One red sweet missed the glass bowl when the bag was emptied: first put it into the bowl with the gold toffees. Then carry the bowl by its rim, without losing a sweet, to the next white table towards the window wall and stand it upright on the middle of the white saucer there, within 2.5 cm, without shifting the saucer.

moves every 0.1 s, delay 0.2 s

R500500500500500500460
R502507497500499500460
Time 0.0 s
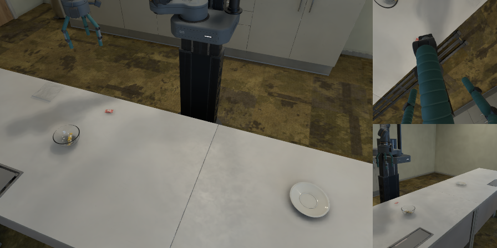C546 R388650525500600500406500534128e435554553

R504519493500497500460
R506531489500495500460
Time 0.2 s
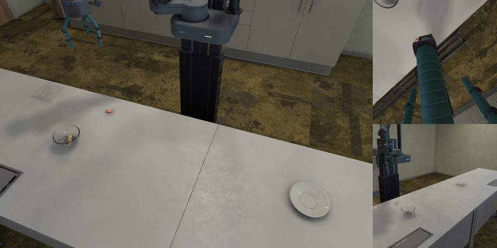C546 R388651525499600499406500534125e435554553

R507540485500495500460
R508544484500495500463
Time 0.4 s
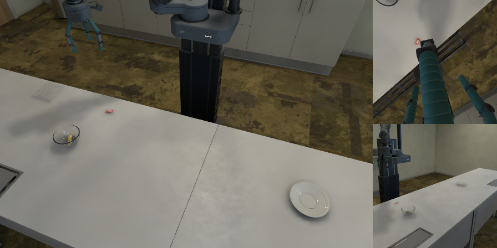C546 R389656523500600500405500532109e434555551

R508545485500495500500
R507546486500495500500
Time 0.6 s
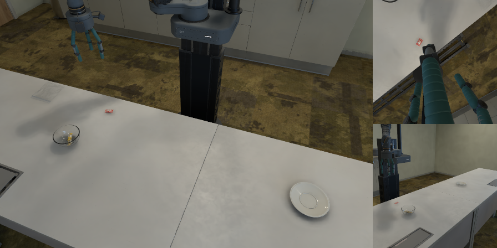C546 R390663520500600500404500529096e432558548

R507547486499495501500
R507547486499495501500
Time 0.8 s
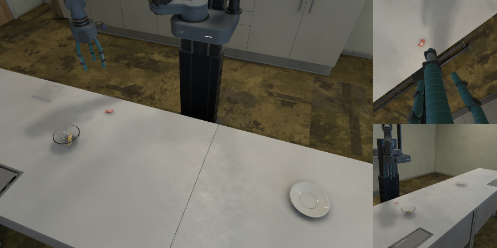C546 R393675516500600500403500524073e429561543

R507547487500495500500
R506547489500495500500
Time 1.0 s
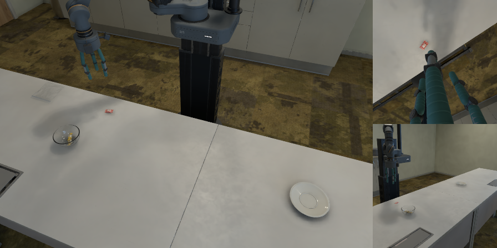C546 R394686513500600500402500520068e426567538

R505547489499495501500
R505546490499495501500
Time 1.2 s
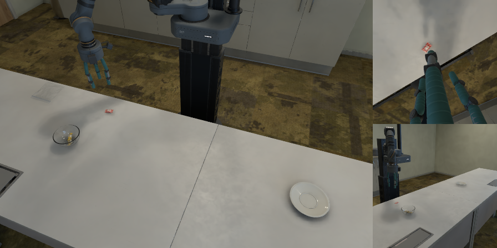C546 R396697510500600501401500517068e423573533

R505545491499495500500
R504539492499495500500
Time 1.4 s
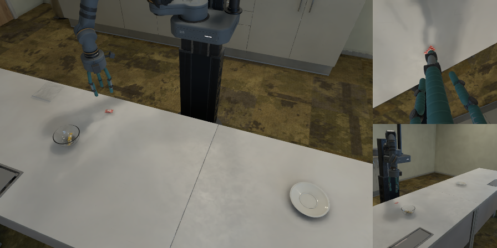C546 R397707508500600500401500513068e420580529

R503530494500495501500
R502518497500497501500
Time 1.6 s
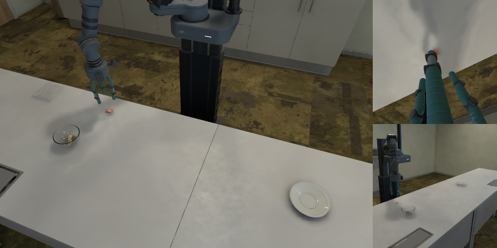C546 R398717506501600500400501509068e418589525

R500507499
hold
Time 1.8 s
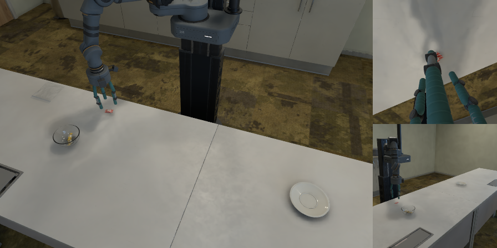C546 R399723505500600501400500506068e417594522

hold
R501501500500500500482
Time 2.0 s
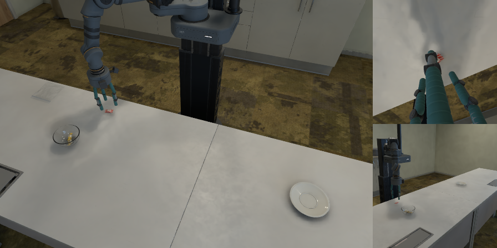C546 R399724505500600500400500505068e417596521

R501510500
R501520500
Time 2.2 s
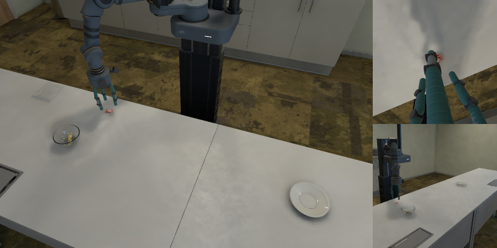C546 R399724505500600500400500505068e417596522

R501524501
R501523500499499500500
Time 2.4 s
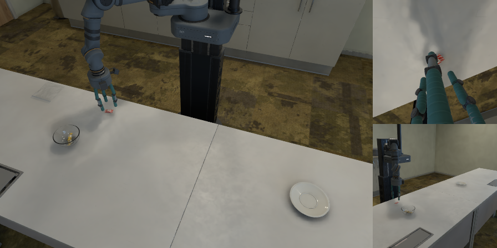C546 R399727505500600500400500505058e416598521

R500518500
R500513501
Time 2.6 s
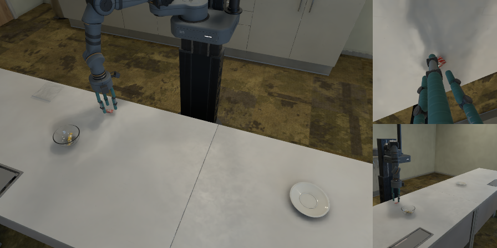C546 R399732505500600500400500505050e416602520

R500507500e501509503
hold
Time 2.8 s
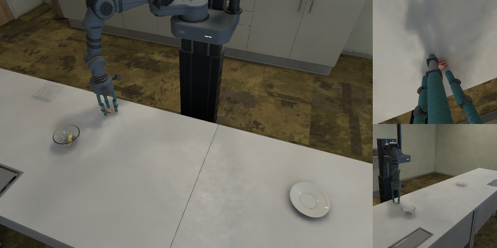C546 R399736505500600500400500504050e415606520

hold
hold
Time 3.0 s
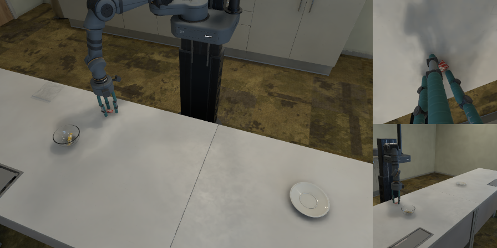C546 R399737505500600500400500504050e415608521

R500500500500500500476
hold
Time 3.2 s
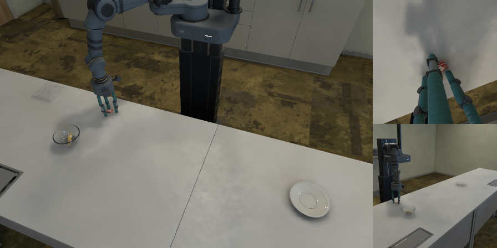C546 R399737505500600500400500504050e415608521

hold
hold
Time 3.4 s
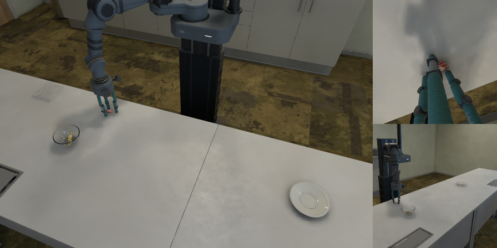C546 R399737505500600500400500504047e415608521

hold
hold
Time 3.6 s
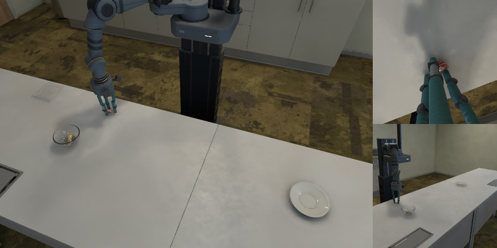C546 R399737505500600500400500504035e415608521

hold
hold
R497486496499504501507
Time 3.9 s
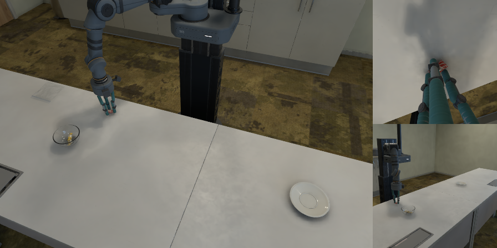C546 R399737505500600500400500504029e415608521

R492472491498507502500
R485465482497510503500
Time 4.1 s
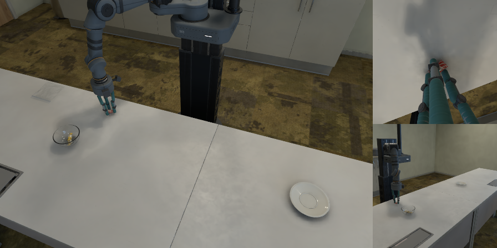C546 R399736505500600500400500505029e415608521

R478465473496513504500
R471471465496515505500
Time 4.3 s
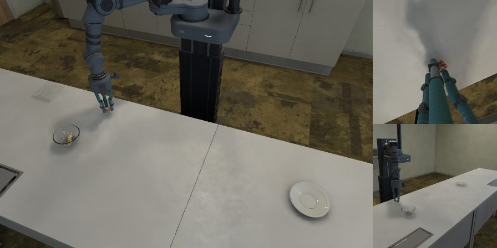C546 R397729503498600497401498512029e416603521

R467480462496515505500
R466488460496515506500
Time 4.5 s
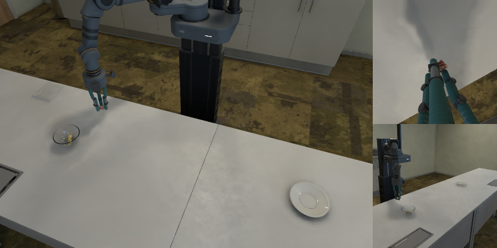C546 R391721496494600494403495523029e417597521

R466494461496514506500
R471497466495514506500
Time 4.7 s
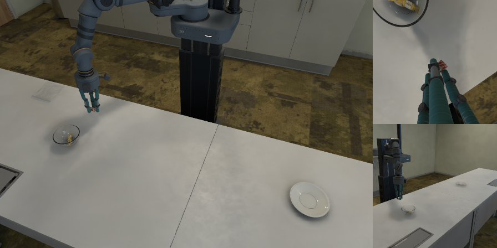C546 R384718487490599493406493534029e418597518

R477499474495514506500
R487500485497509504500
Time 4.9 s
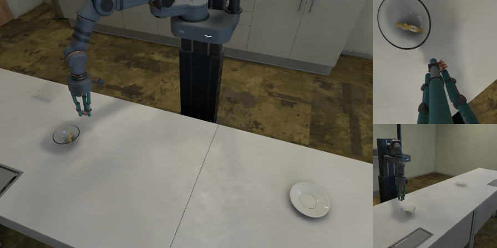C546 R377716479486599491411491544029e418600514

hold
hold
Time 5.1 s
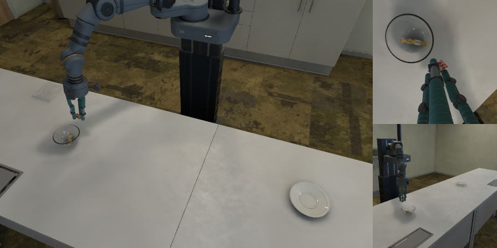C546 R374716475482598490415490552029e418603512

hold
hold
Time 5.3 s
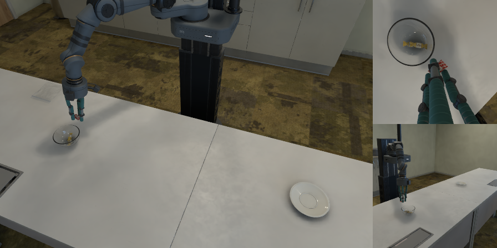C546 R372716473480597490417489554029e418604511

hold
B500499501
B500498502
B500496503
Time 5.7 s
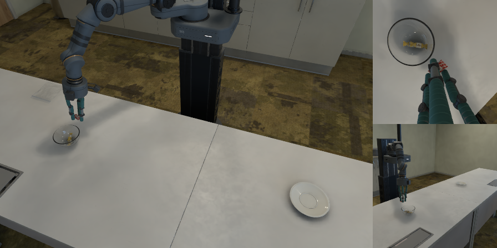C546 R373716473480597489416489554029e418604511

B500495504
B500494505
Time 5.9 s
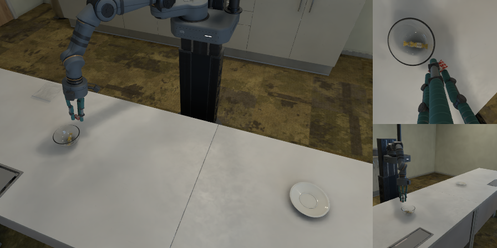C546 R373716473480597489416489553029e418604511

B500492506
B500491507
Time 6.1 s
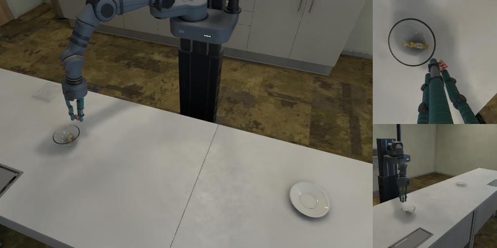C546 R372716473480597489416489553029e418604511

B500491508
B500490508
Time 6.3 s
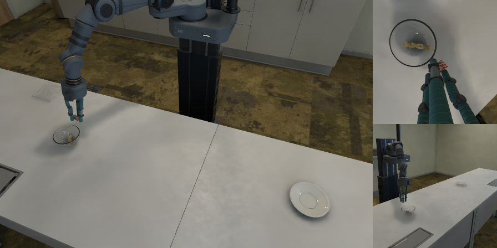C546 R372716472480597489415489552029e417604510

R500500500 B499490508
B499490508
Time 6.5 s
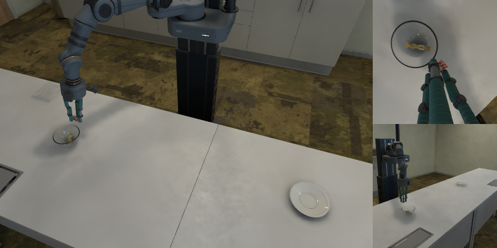C546 R371716471481597489415489551029e416604510

B500490508
B500491508
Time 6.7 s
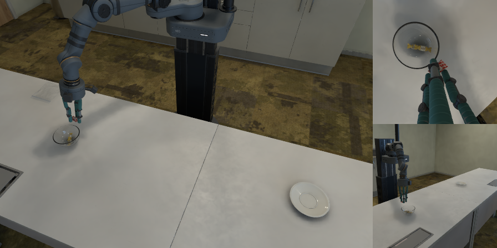C546 R371716470481597489414489550029e415604510

B500492507
B499492506
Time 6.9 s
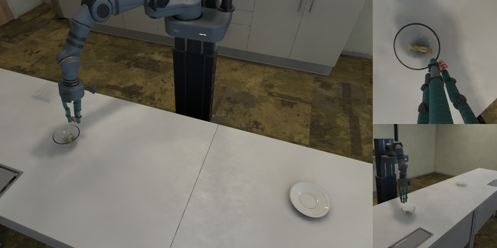C546 R370716469481597488414489549029e414604509

B499493505
B500494504
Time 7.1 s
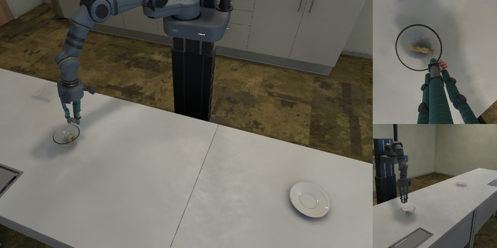C546 R369717468481597488413489548029e413604509

B500496503
B500498502
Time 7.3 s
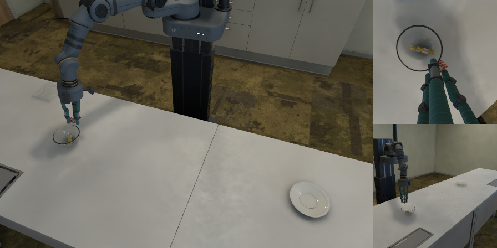C546 R369716468481597488413489547029e412604509

hold
B500499501
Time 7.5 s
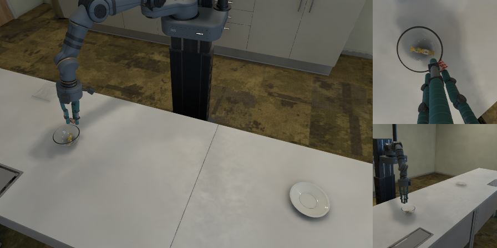C546 R368717467481597488412489547029e411604509

B500498502
B499496503
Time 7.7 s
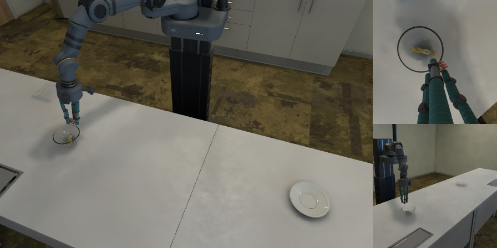C546 R369716467481597488412489547029e411604509

B499495504
B500493506
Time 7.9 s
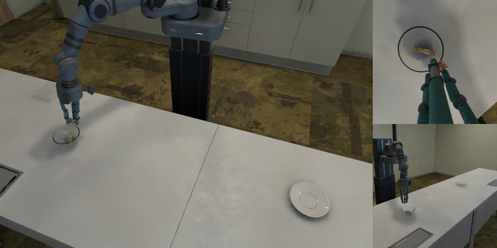C546 R369716467481597488412489547029e411604508

B500492507
B499491507
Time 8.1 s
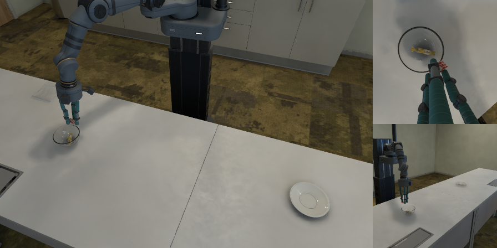C546 R368716467481597488412489546029e411604508

B498491507
B499490508
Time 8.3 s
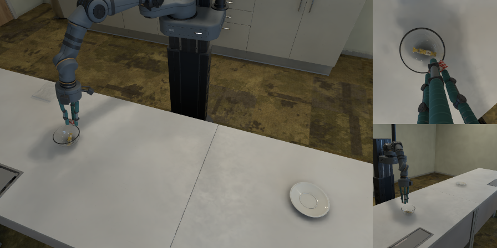C546 R368716466481597488411489545029e410604508

B500490508
B499490508
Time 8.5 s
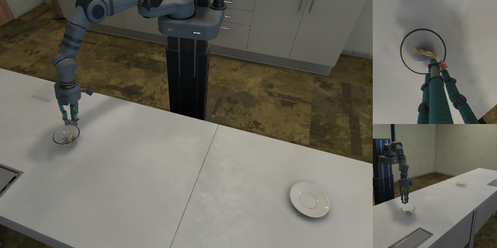C546 R368716465482597487411489544029e409604508

B498490508
B498491508
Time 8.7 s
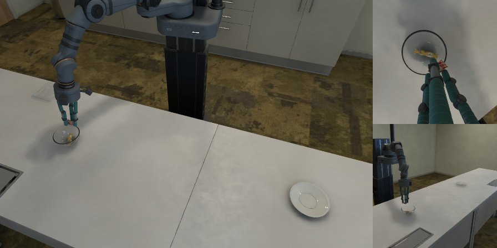C546 R367716465482597487411489543029e408604507

B499492507
B500493506
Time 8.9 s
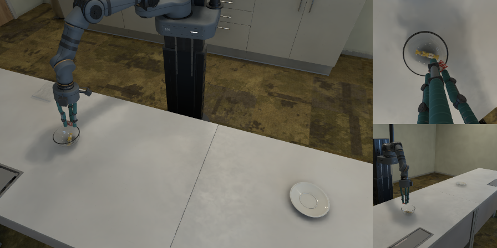C546 R367717464482597487410489542029e407604507

B499494505
B499495504
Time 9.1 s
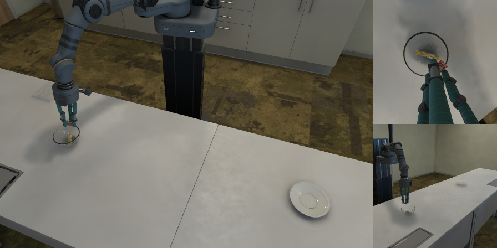C546 R366716463482597487409489541029e406604507

B500496503
hold
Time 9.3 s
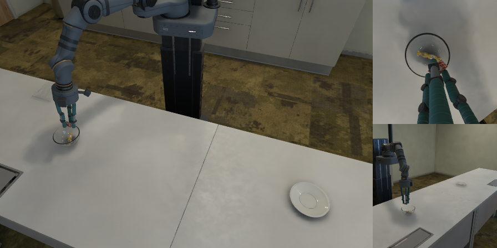C546 R366717462482597487409489540029e406604507

B499499501
B499498502
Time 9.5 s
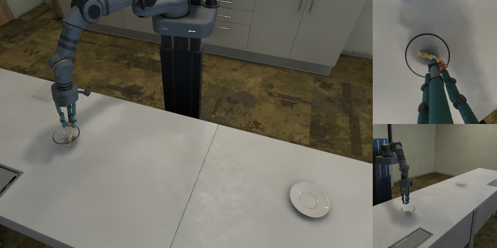C546 R366716462482597486409489540029e405604507

B500496504
B499493505
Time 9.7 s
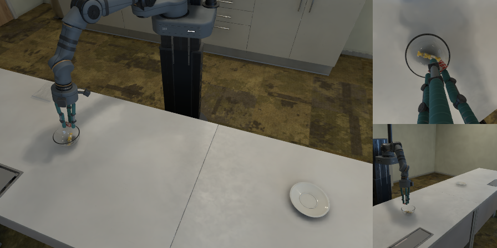C546 R366717462482598487409489540029e405604507

B498492506
B499491507
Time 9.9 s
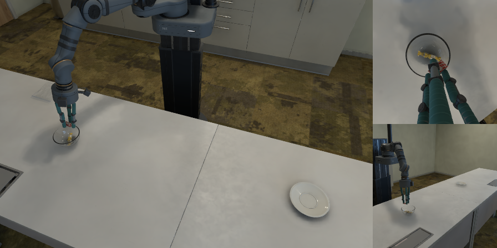C546 R366716462482597486409489539029e405604506

B499491508
B498492507
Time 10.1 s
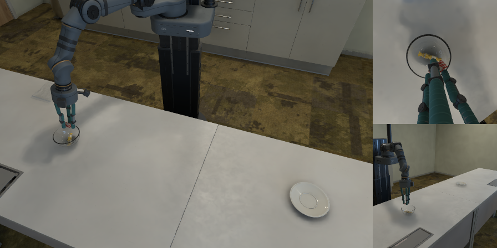C546 R365717461482597486408489538029e404604506

B498494505
B499496503
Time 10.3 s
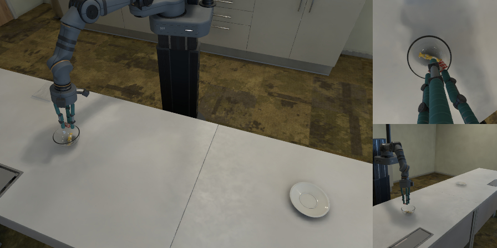C546 R365716460483597486408489537029e403604506

hold
hold
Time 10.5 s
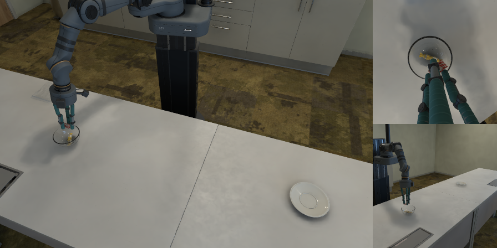C546 R365716460483597486408489536029e403604506

hold
hold
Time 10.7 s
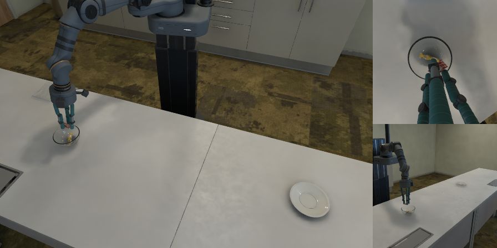C546 R365716460483597486407489536029e402604506

hold
hold
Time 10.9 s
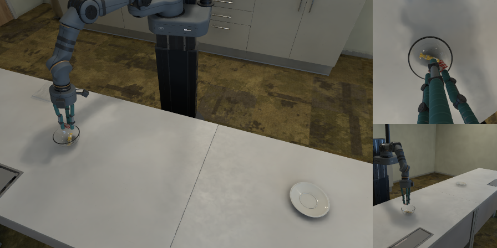C546 R365716460483597486407489536029e402604506

R497504492
R495509484
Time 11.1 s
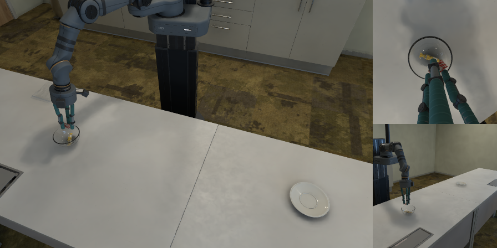C546 R365716460483597486407489536029e402604506

R496517485
R497523492
